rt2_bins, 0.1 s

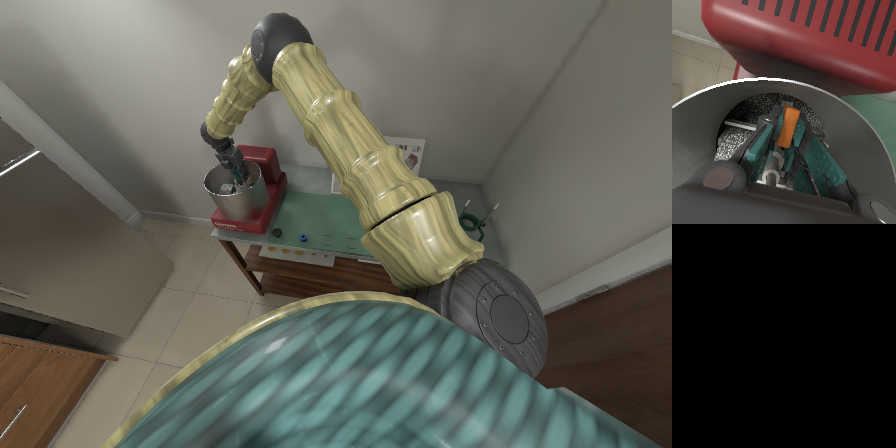R 968 -224 197, 14 -17 -98, -76 -65 0, 13. Base. Head -39 52. Camera 108 -48 841, 47 -39 -79, -64 -77 0

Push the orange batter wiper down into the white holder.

0 128 128 126 128 128 127 254 128 128 128 128 128
